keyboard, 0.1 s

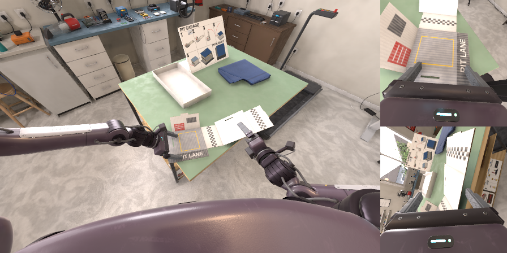R 244 493 317, -16 35 92, 58 79 -20, 110. L -62 581 302, 70 69 16, 21 0 -98, 110. Base. Camera 1450, 0 81 59, 100 0 0

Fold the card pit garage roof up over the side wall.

R> f4 i1 e1 j1
